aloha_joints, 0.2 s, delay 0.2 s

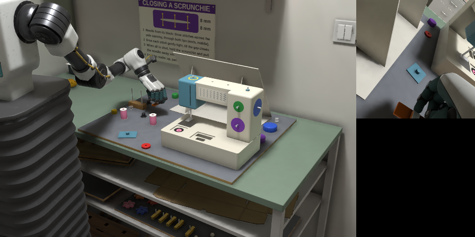R joints 39 -5 46 -39 -98 110, 531 -285 868, 0 0 -100, -30 -95 0, 4, tips 18 32 106, 18 58 108, 6 43 72, -10 41 64, -21 39 58. Torso joints 431. Base. Camera -993 -963 1570, 85 32 -42, 35 -94 -2
[0.686, -0.094, 0.796, -0.676, -1.716, 1.922, 0.04, 0.018, 0.032, 0.106, 0.018, 0.058, 0.108, 0.006, 0.043, 0.072, -0.010, 0.041, 0.064, -0.021, 0.039, 0.058, 0.431, 0.000, 0.000, 0.000]

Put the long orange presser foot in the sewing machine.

[0.680, -0.066, 0.916, -0.725, -1.763, 1.744, 0.02, 0.017, 0.033, 0.106, 0.019, 0.058, 0.107, 0.006, 0.043, 0.072, -0.010, 0.041, 0.064, -0.021, 0.039, 0.058, 0.431, 0.000, 0.000, 0.000]
